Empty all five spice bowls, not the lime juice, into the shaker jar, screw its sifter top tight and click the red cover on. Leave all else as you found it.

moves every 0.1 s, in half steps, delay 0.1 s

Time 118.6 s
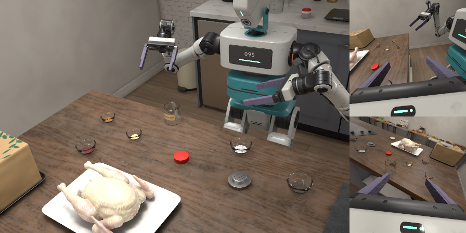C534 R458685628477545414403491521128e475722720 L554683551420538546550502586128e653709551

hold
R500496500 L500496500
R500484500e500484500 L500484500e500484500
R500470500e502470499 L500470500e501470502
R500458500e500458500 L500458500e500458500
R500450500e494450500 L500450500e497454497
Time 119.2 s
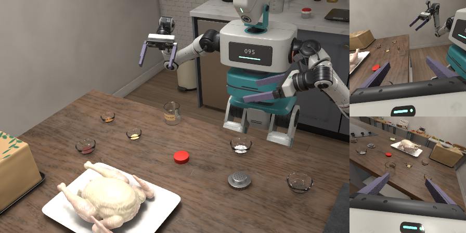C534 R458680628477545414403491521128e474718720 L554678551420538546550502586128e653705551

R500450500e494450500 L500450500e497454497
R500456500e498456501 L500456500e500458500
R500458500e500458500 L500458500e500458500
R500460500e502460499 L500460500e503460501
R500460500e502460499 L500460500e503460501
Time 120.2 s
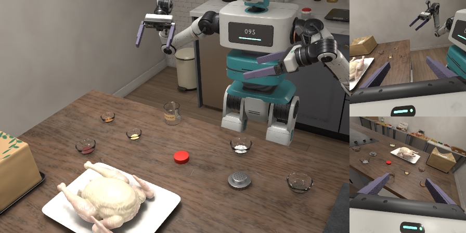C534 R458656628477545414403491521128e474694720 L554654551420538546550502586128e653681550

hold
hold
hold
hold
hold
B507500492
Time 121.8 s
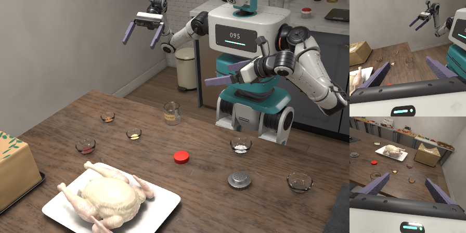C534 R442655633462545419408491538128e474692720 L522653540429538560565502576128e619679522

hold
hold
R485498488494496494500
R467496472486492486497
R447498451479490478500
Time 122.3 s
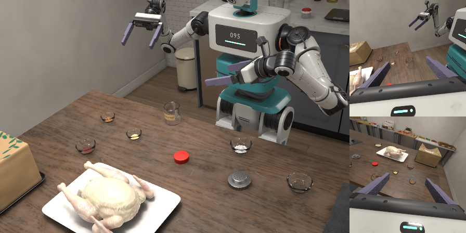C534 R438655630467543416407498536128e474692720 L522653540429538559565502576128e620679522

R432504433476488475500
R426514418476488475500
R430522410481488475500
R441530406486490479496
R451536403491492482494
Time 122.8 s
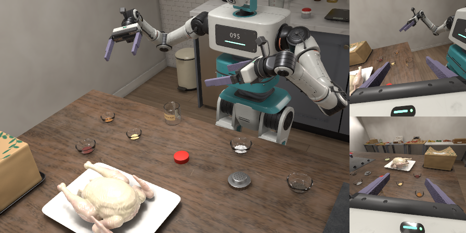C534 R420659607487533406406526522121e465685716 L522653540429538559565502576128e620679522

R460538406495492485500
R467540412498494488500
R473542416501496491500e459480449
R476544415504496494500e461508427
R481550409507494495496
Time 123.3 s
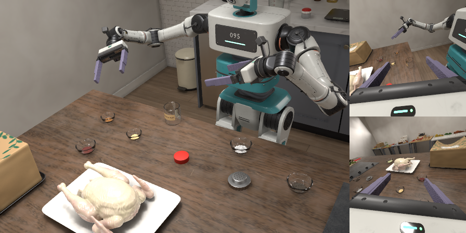C534 R412670585496533406408536516119e455677708 L522653540429538559565502576128e620679522

R484556402510494499500
R485562399513494502500
R487568403517496505500
R482574407522498509496
R472578414527498516500
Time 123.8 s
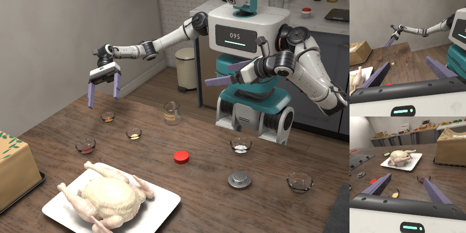C534 R407687559501545410407534516111e448682681 L522653540429538559565502576128e620679522

R458576428530500523500
R441570449532504529500
R436554470530506532497
R444532486522504526500
R463516496515504518500
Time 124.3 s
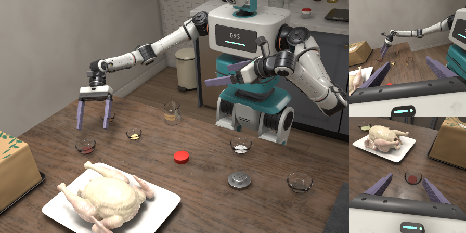C534 R394705545487566426403507523108e446677655 L522653540429538559565502576128e620679522

R481506500
hold
hold
hold
hold
R497514491
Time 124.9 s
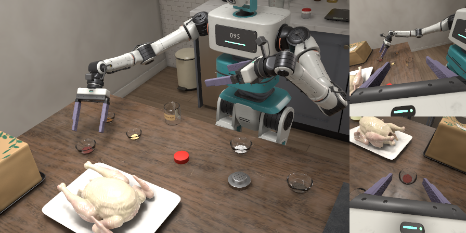C534 R390706545482568429403500524108e447674652 L522653540429538560565502576128e620679522

R492530477500500500493
R489544462
R487548456501500502488
R490540461
R492528471
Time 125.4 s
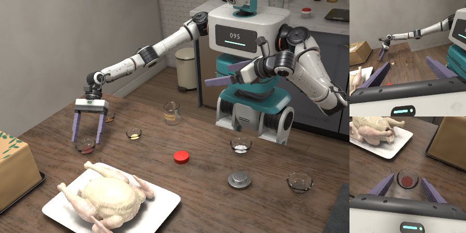C534 R388717536482568429403500524096e451673638 L522653540429538559565502576128e620679522

R495514487
R499504496
hold
R500500500500500500478
hold
hold
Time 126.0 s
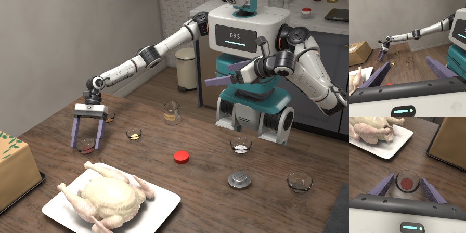C534 R387719534482568429403500524096e453671635 L522653540429538560565502576128e620679522

hold
hold
hold
hold
hold
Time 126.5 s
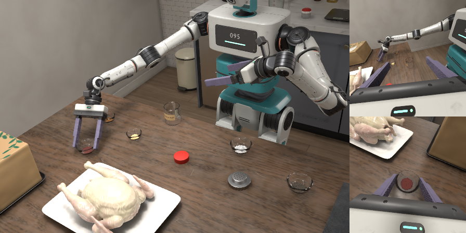C534 R387719534482568429403500524080e453671635 L522653540429538560565502576128e620679522

R500480500
R500456500
R505428502499500498500
R515410505501502496500
R538406518505506490500
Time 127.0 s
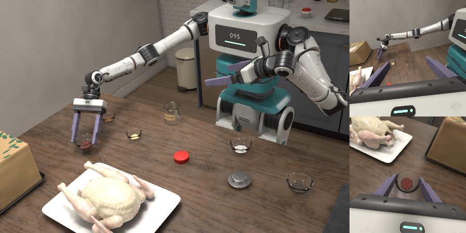C534 R387710534482568429403500524080e451669637 L522653540429538560565502576128e620679522

R563414529507508485500
R586436540510512480500e483504548
R601458547510514475500
R611480550512514473500
R614496551513514472500
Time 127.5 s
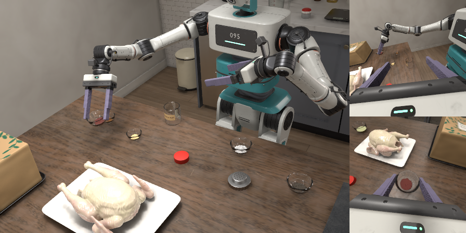C534 R406689542486575435407512534080e445667649 L522653540429538560565502576128e620679522

R615502550513516472500
R618504552515516471500
R618504552515514469500
R618504552513514470500
R618504552513516470500
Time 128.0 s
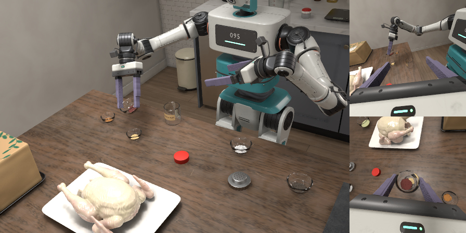C534 R437689557497584446419529550080e444671657 L522653540429538560565502576128e620679522

R618504552515516471500
R619504549515516471500
R619504547513514470500
R610510546512514473500e500506511
R598514542510512475500e500502511
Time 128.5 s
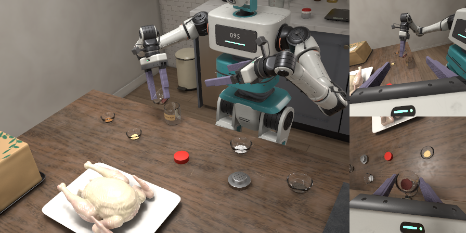C534 R469690571511589456437541566080e445674659 L522653540429538560565502576128e620679522

R577512532510508480500
R552510522508506487500
R527506510504504492500
hold
hold
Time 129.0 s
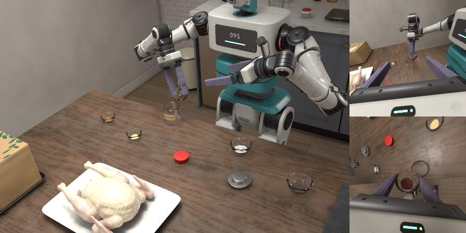C534 R486693579520590461449544574080e445675661 L522653540429538560565502576128e620679522

hold
hold
R500500500
R499502498501500496500
R497504497500504489500
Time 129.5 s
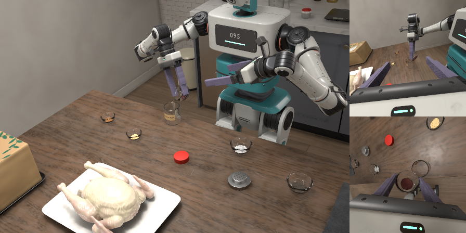C534 R486693579521590461449544574080e445675661 L522653540429538560565502576128e620679522

R496506495502508480500
R496508495505512471500
R492506494506514462500
R489500493503518454500
R487494494502520451500
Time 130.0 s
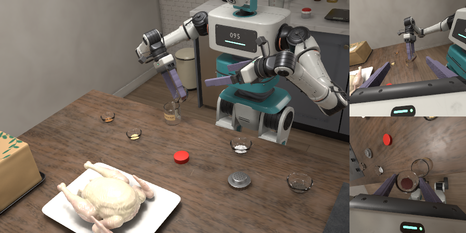C534 R485694577538584461466551579080e446679665 L522653540429538559565502576128e620679522

R485492495499520449500
R485494495498520452500
R486496496497518456500
R489498498497516461500
R489498500496514465500
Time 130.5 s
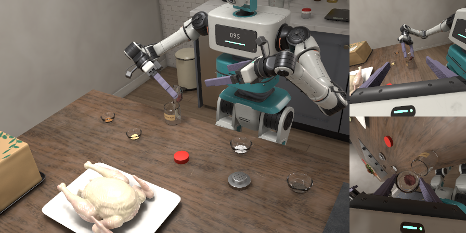C534 R481693576565558450510558581080e450688676 L522653540429538560565502576128e620679522

R489498500496512470500
R489500500494512472500
R492500501494512470500
R492500501494512470500
R490502501492512471500e528532518
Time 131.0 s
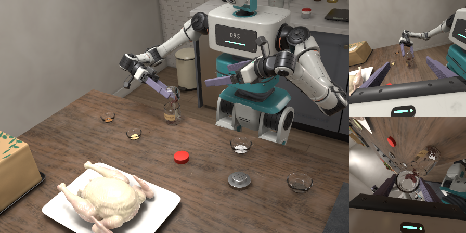C534 R478693576572534440537555575080e455694684 L522653540429538560565502576128e620679522

R490502501492512471500
R490502501491512469500
R491502503490510472500
R492502503491510475500
R494502502493508481500
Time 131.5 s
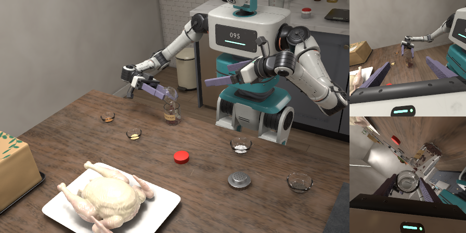C534 R475693576571509430559548566080e463703689 L522653540429538560565502576128e620679522

R496502501496504489500
R498500501498502494500
hold
hold
hold
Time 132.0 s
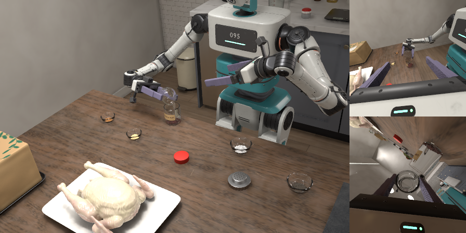C534 R474693577569502427565544562080e465704690 L522653540429538560565502576128e620679522

hold
R504498499503496508500
R506494498503494516500
R510490499507490525500
R514488497510486535500
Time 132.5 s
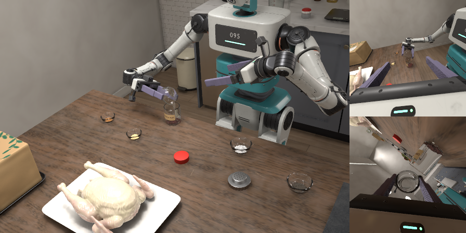C534 R475693576570507429560547564080e463703689 L522653540429538560565502576128e620679522

R513484495512482547500
R506484494513480555500
R480492486506480559500
R448504474499478562500
R416514462492478562500
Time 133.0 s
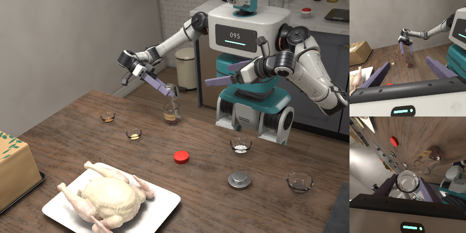C534 R476690574569545444523560577080e451689678 L522653540429538559565502576128e620679522

R397520454486480562500
R387524451483480561500
R385524450482478562500
R385522450482478564500
R384520448482478564500
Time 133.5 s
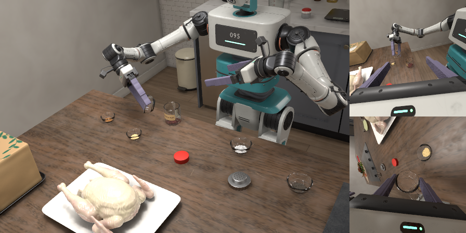C534 R445696561542575449463566566080e446675657 L522653540429538559565502576128e620679522

R381520447482478562500
R381520447482478562500
R383518446480478564500
R383516444480478564500
R385514445482480562500
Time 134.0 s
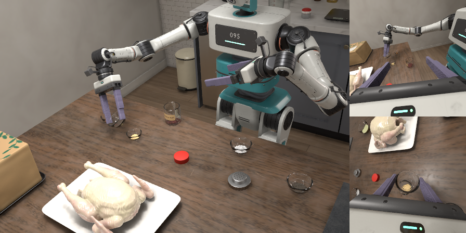C534 R417700548511581442422543546080e446669648 L522653540429538559565502576128e620679522

R388514446481480560500
R400520452483482553500
R420530460486486543500
R453550476490492527500
R480568490496498512500
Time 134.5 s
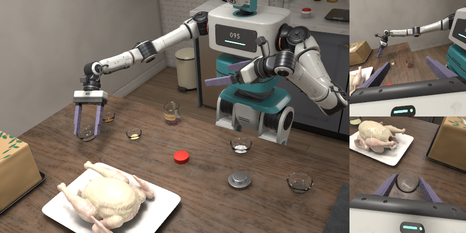C534 R390705535485570430403504525080e450666637 L522653540429538559565502576128e620679522

R495562498
R500542500498500501524
R502520499
hold
R500500500
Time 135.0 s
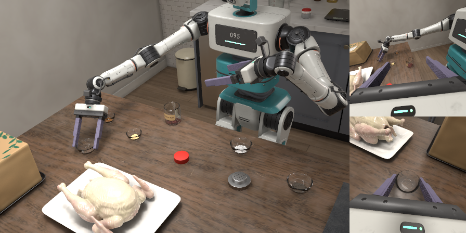C534 R387718534482568429403499524094e452671635 L522653540429538559565502576128e620679522

hold
hold
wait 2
R501482508
R506460517
R526444531502496499500e478516559
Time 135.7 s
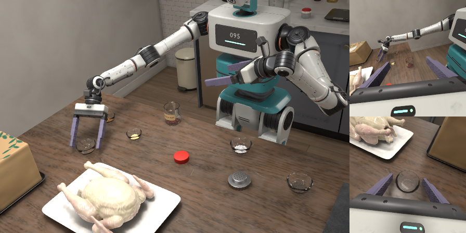C534 R387717534482568429403499524104e452671637 L522653540429538560565502576128e620679522

R550442544504488499495e477518574
R578462553506480498500
R606490554508474497492
R619504553509470497500
R619504553511468496492
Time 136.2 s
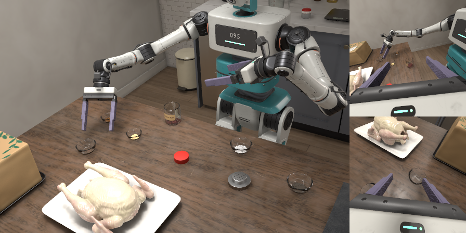C534 R403706546490571430401498511101e446676657 L522653540429538560565502576128e620679522

R612504552509468497500
R601504547509472497500
R577504537507478495500
R553502524505486496500
R527502512501492497500
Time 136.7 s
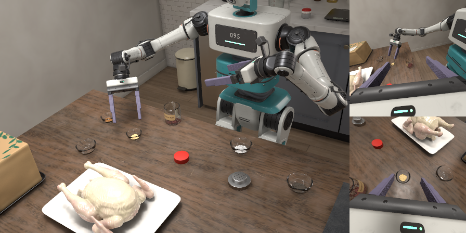C534 R431707559508576436401499487093e445678672 L522653540429538560565502576128e620679522

hold
hold
hold
hold
R500516489
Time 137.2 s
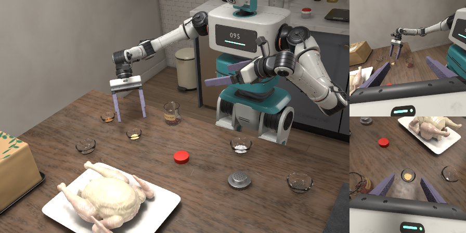C534 R434707561511577437401500483093e445678673 L522653540429538560565502576128e620679522

R503532478501500502492
R505548466
R505552460500500500487
R504546464
R504532475
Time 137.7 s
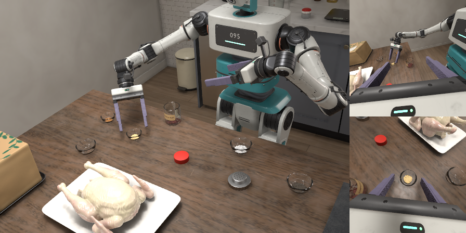C534 R435716554511577437401500483092e447682667 L522653540429538559565502576128e620679522

R502516487
hold
R500500500
R500500500500500500478
R500500500
hold
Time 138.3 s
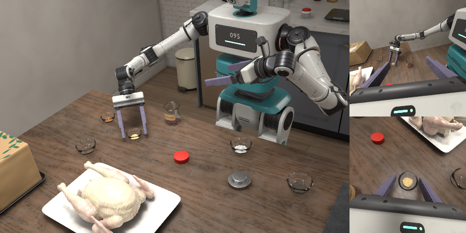C534 R436721551511577437401500483080e448684664 L522653540429538559565502576128e620679522

hold
hold
hold
hold
hold
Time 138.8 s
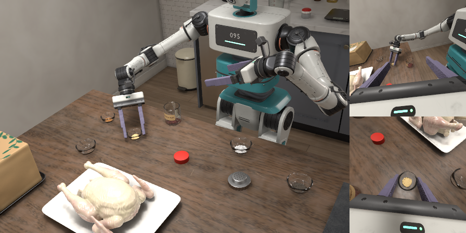C534 R436721551511577437401500483064e448684664 L522653540429538560565502576128e620679522

hold
R500476500
R500450500
R503422503502502499500
R511402507505506496500
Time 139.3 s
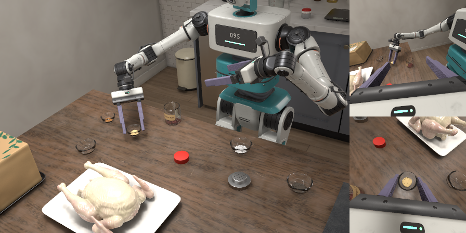C534 R436711551511577437401501484064e446680663 L522653540429538560565502576128e620679522

R529392515511514488500
R547400526514524480500
R561432536519532474500
R570468543523538469500
R577490543526540465500
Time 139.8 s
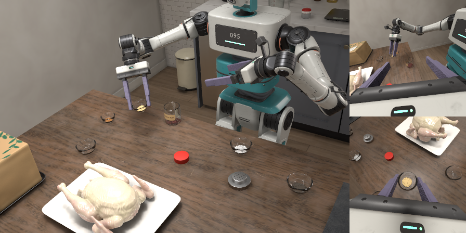C534 R449689559512583446403520510064e444670661 L522653540429538560565502576128e620679522

R577500543526540465500
R579504544524540466500
R579504544525540468500
R579504544526540465500
R579506542526538465500
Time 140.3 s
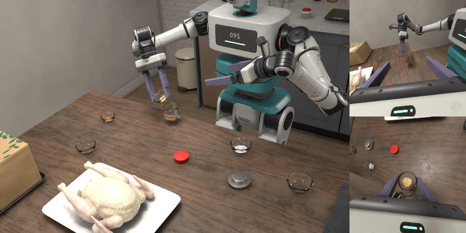C534 R469690570519589459421539547064e444670660 L522653540429538560565502576128e620679522

R568514537522534471500
R557522531519530476500
R542524523514522480500e506522504
R528516513508514487500
R513508506504506494500
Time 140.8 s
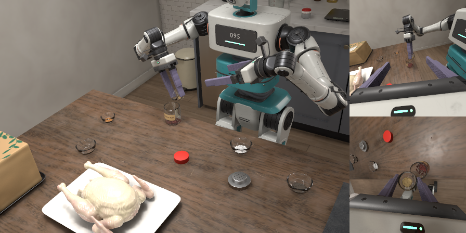C534 R485695579531590468449544574064e445674661 L522653540429538560565502576128e620679522

R503502503
hold
hold
hold
hold
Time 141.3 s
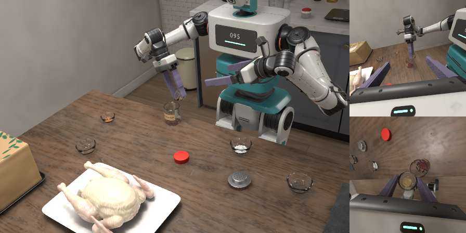C534 R485695579531590469449544574064e445674661 L522653540429538560565502576128e620679522

R499502498502504493500
R499504496503506484500
R498504494501510474500
R495502493503514467500
R494498494504518458500
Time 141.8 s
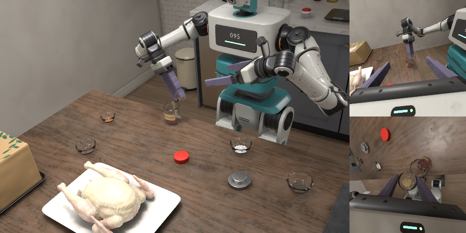C534 R485696578542585468461549578064e445676663 L522653540429538560565502576128e620679522

R493494492502520453500
R491494493499520449500
R487494494499520449500
R488496496498520452500
R490496497495518457500
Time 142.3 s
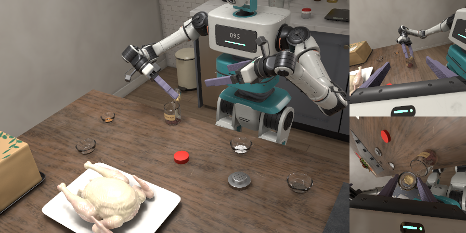C534 R482694576569559459501557582064e448684671 L522653540429538559565502576128e620679522

R491498499496514463500
R491500499495512468500
R493500498494512470500
R493500498494512470500
R491500499494512470500
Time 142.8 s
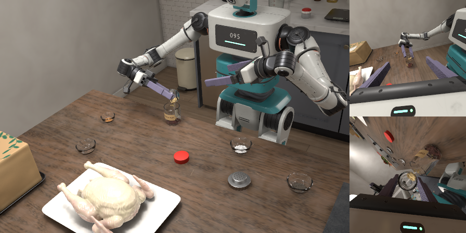C534 R479694576578530445533555577064e453693680 L522653540429538560565502576128e620679522

R492500501494512470500
R492498501492512471500e529534517
R492496501492512471500
R492492501490512472500
R492486503490512472500
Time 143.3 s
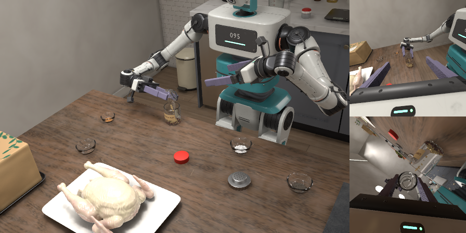C534 R477693576576503435556548568064e461701685 L522653540429538560565502576128e620679522

R492484503492508477500
R494488502495506485500
R498494501497504492500
hold
hold
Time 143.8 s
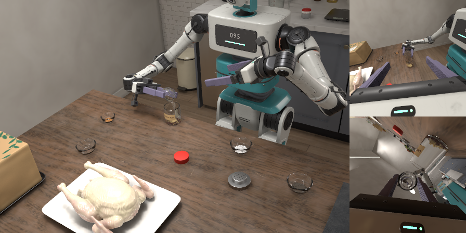C534 R476690576572491431565543562064e465705688 L522653540429538560565502576128e620679522

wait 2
R502500499502496506500
R506498498503494516500
R508498499507490525500
R513496500509486533500
R514496497513482544500
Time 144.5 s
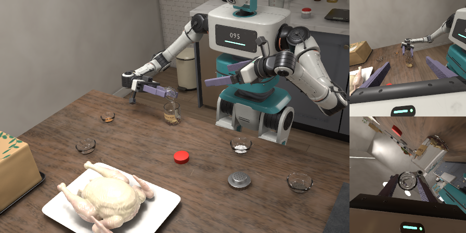C534 R477690576576501434557548566064e461701686 L522653540429538559565502576128e620679522

R513496495512478553500
R500492494505476556500
R483488487495474557500
R466488482484472557500
R456492477474472554500
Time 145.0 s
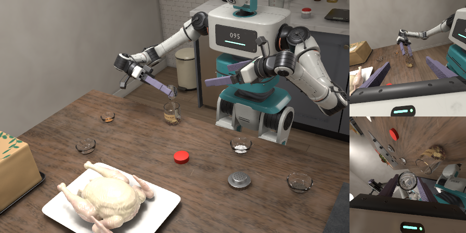C534 R477688574577542452515562577064e450687673 L522653540429538559565502576128e620679522

R453498474472472552500
R453504474472470552500
R451506475472470552500
R450506473472472552500
R449504471472472552500
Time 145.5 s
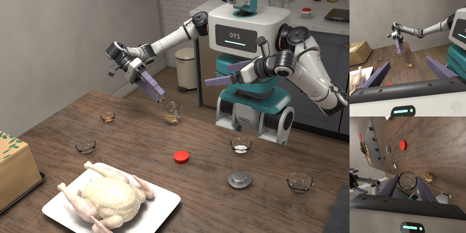C534 R465688568562566458460573555064e446678659 L522653540429538559565502576128e620679522

R449504471474470554500
R449504471473470554500
R449502471472470552500
R448502472472470552500
R449510469472470552500
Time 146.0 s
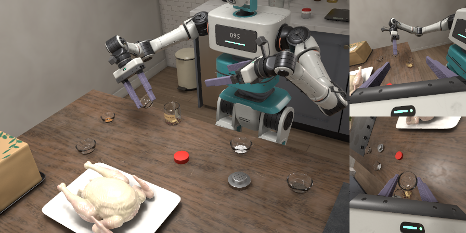C534 R451689560537580452416551520064e445672655 L522653540429538559565502576128e620679522

R451536469473472550500
R454566472474472547500
R460586476478476540500
R470590481483482531500e516550526
R484586491490492519500
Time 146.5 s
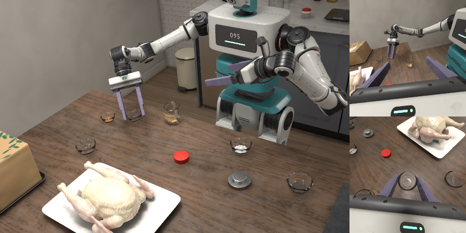C534 R438702552515578440401510487064e446677660 L522653540429538560565502576128e620679522

R495576498496498508500
R500558500
R500538500500500500524
R500518500
hold
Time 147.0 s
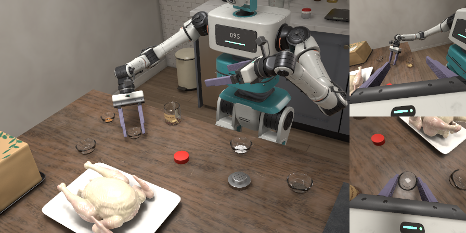C534 R436721550511577437401500483066e449686663 L522653540429538560565502576128e620679522

hold
hold
hold
R500482506
R497460516
R489440529500508500500
